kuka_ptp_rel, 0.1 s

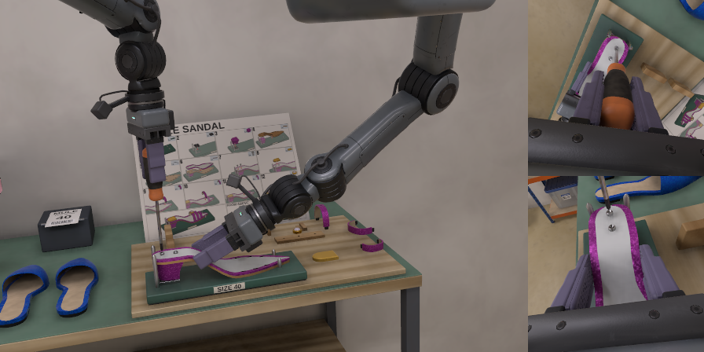R joints 18 27 -79 83 11 -5 -148, 411 41 78, 55 70 -45, 79 -61 0, 54. L joints 86 23 -106 97 -72 -7 57, 454 98 249, 1 0 -100, 96 -28 1, 30. Torso joints 664. Base. Camera -415 716 504, 67 -70 -25, -74 -67 -7

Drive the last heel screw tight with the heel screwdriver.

R: PTP_REL {A1 -0.04, A2 -0.05, A3 -0.02, A4 -0.14, A5 0.04, A6 0.10, A7 -0.01}
R: GRIP(49.8)
L: PTP_REL {A1 -0.54, A2 0.06, A3 0.50, A4 -0.12, A5 -0.38, A6 -0.42, A7 11.98}
L: GRIP(22.0)
